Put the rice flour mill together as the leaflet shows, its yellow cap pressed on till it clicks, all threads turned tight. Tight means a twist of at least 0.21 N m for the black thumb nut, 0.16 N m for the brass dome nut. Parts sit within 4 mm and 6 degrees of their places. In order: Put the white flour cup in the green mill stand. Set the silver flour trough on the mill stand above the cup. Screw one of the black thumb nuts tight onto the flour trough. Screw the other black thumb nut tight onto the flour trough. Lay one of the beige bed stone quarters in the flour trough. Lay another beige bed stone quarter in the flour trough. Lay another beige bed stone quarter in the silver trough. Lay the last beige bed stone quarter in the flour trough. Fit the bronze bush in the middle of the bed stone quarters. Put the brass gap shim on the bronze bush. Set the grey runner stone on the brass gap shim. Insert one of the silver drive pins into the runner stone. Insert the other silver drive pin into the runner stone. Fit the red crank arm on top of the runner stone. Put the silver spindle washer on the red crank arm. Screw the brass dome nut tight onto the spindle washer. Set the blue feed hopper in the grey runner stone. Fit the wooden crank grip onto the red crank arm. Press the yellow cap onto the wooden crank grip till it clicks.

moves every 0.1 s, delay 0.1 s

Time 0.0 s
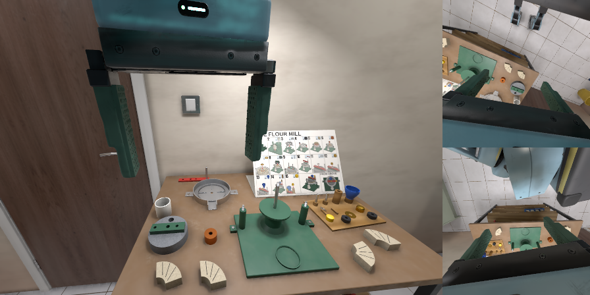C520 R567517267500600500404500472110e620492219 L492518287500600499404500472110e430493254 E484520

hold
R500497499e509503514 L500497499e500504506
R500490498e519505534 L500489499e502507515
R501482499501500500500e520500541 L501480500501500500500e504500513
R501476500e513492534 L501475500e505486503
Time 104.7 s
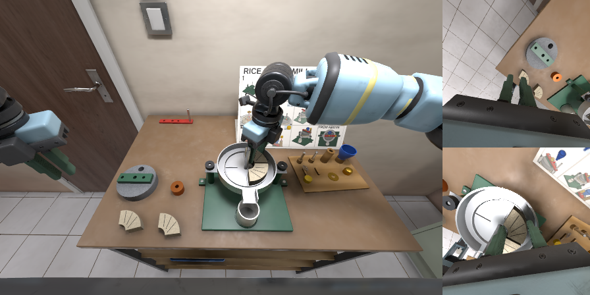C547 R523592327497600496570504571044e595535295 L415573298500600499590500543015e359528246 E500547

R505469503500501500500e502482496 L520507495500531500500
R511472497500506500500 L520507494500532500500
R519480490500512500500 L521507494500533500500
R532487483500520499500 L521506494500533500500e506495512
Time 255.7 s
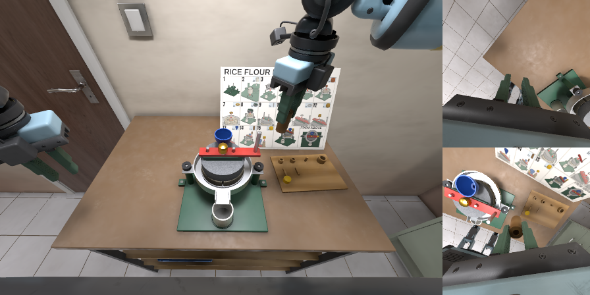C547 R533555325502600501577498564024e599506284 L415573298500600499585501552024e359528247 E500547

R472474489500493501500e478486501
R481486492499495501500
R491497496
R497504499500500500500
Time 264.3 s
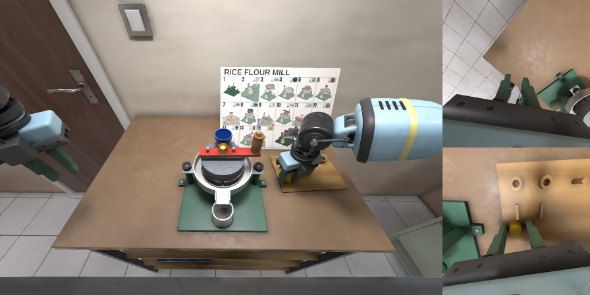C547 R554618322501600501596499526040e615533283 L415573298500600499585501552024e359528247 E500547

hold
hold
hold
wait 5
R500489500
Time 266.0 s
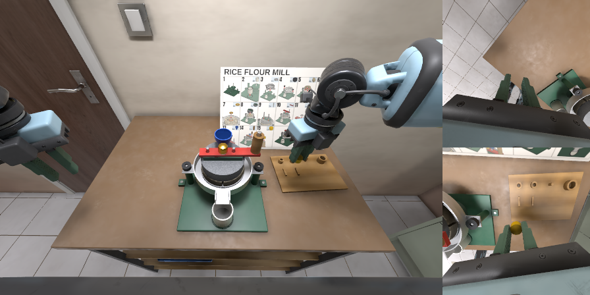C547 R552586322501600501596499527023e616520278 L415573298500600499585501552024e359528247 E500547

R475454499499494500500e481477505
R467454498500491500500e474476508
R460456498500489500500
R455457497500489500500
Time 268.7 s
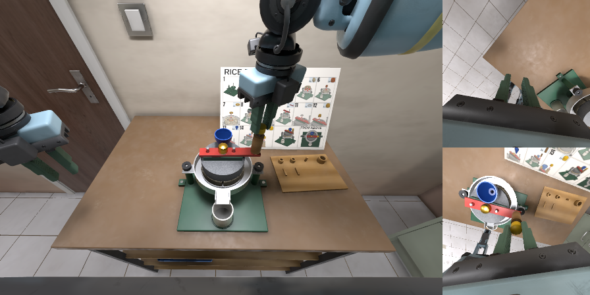C547 R521560320501600501586498551023e591504287 L415573298500600499585501552024e359528247 E500547

R500504500
R500504500
R500504500
R500504500
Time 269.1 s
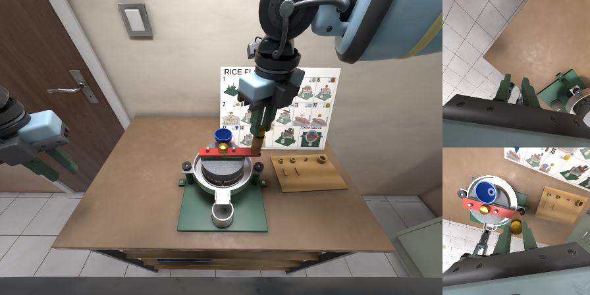C547 R521562320501600501586498551023e591505287 L415573298500600499585501552024e359528247 E500547

hold
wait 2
R500502500
R500504500
R500506500
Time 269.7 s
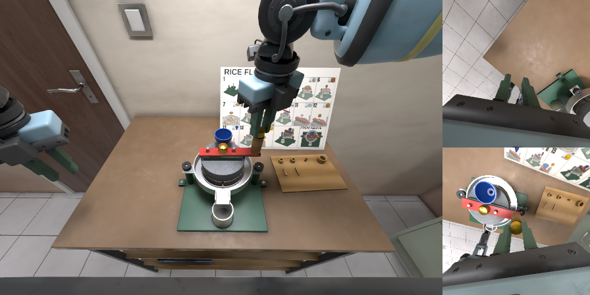C547 R521563320501600501586498551023e591506288 L415573298500600499585501552024e359528247 E500547

R499507500
R498508500
R498510500
R498511501
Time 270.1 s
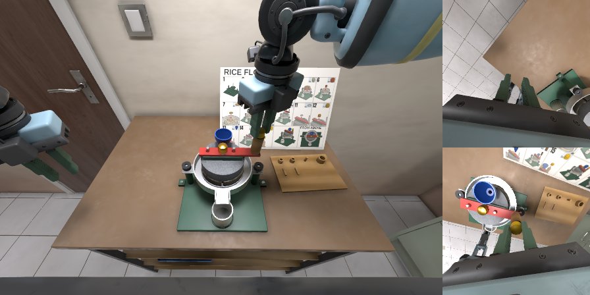C547 R521564321502600501586498551023e591506288 L415573298500600499585501552024e359528247 E500547

R498513501
hold
hold
hold
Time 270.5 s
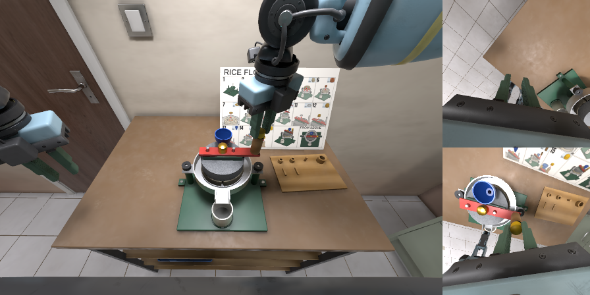C547 R521564321501600501586498551023e591506288 L415573298500600499585501552024e358528247 E500547

R497509500
R497506500
R498503500
R498500500
R498498500
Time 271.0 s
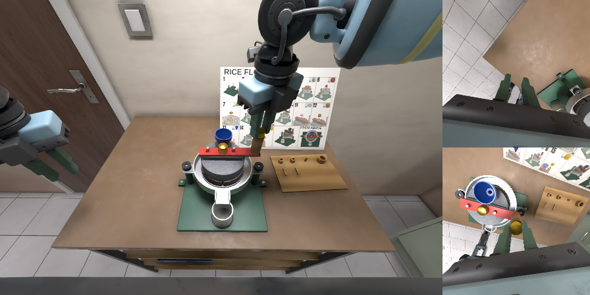C547 R521564321502600501586498551023e591506288 L415573298500600499585501552024e359528247 E500547

R499497500
R500497500500500501500
hold
L500500500
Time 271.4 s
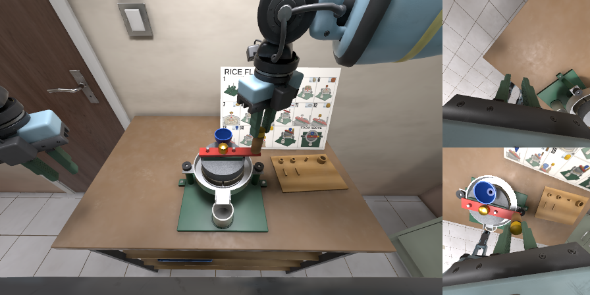C547 R521563320502600501586498551023e591506288 L415573298500600499585501552024e359528247 E500547

hold
hold
R500500499
R500502498
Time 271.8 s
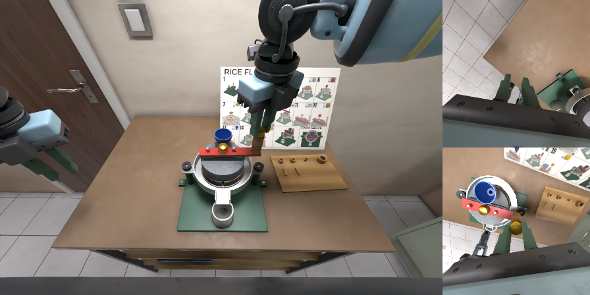C547 R521563320501600501586498551023e591506288 L415573298500600499585501552024e359528247 E500547

R500502498
hold
hold
R500501499499500500513
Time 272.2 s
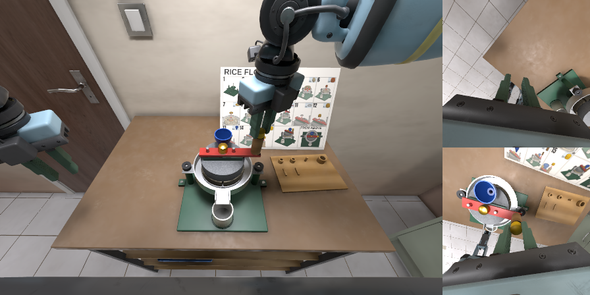C547 R521563320501600501586499550023e592506288 L415573298500600499585501552024e359528247 E500547

hold
hold
R500500500
hold
hold
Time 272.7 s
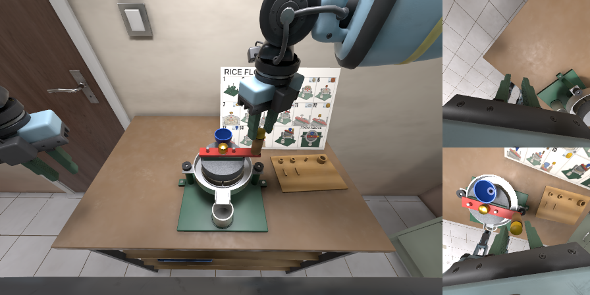C547 R521564320501600501586499550036e592506288 L415573298500600499585501552024e359528247 E500547

R500491500
R501482499
R508479496501504500500
R519483493500509500500
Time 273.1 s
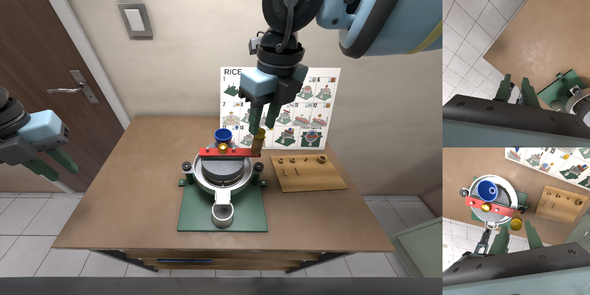C547 R521559319501600501587499550036e592505287 L415573298500600499585501552024e359528247 E500547

R533495488500516500500e528495481
R544506485500521500500e538499476
R550512483500524500500
R553513481500526500500
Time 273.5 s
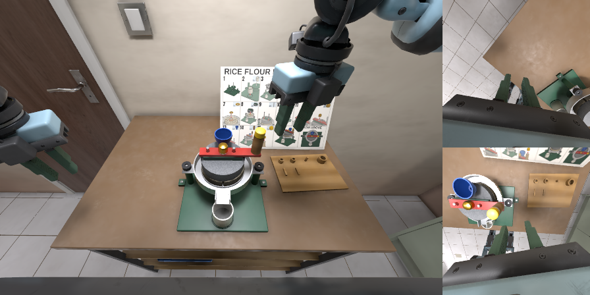C547 R537557314501600501597499526036e603503279 L415572298500600499585501552024e359528247 E500547

R553515480499526499500e546523471
R553514481499525499500
R553514482500525500500
R552513482500525500500
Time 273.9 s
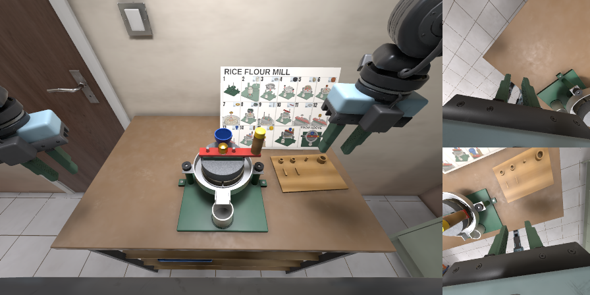C547 R560563306501600501599499487036e623511266 L415573298500600499585501552024e359528246 E500547

R550513482499525499500e532531463
R546513484499523499500
R534513488500516499500
R520511493500509499500
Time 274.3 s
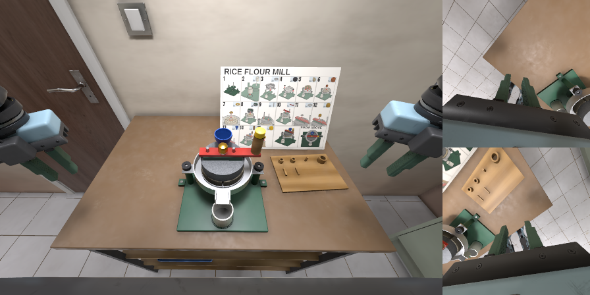C547 R581569299501600501588499453036e637524249 L415572298500600499585501552024e359528247 E500547

R509509497500504499500
R502507500
R500504500500500500500
R500501500
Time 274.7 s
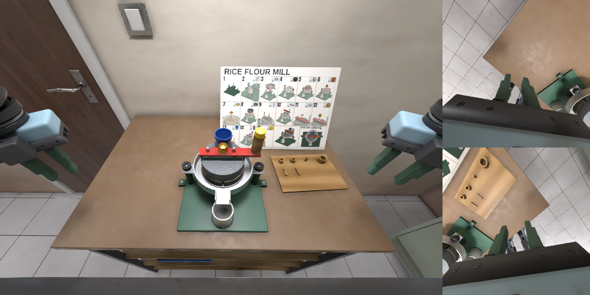C547 R585572297502600501586499449036e640528244 L415572298500600499585501552024e359528247 E500547

hold
hold
hold
hold
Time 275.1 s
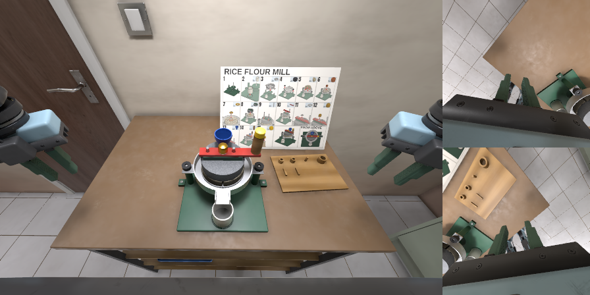C547 R585572297502600501586499449036e640528244 L415572298500600499585501552024e359528247 E500547

hold
hold
hold
hold
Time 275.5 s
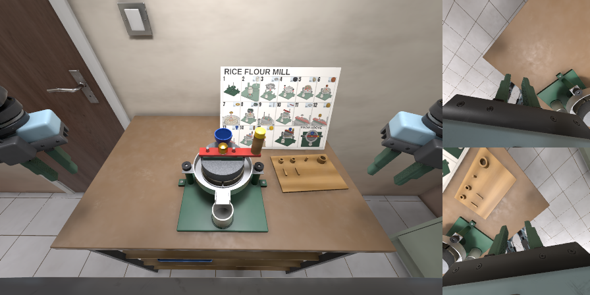C547 R585572297502600501586499449036e640528244 L415572298500600499585501552024e359528247 E500547

done
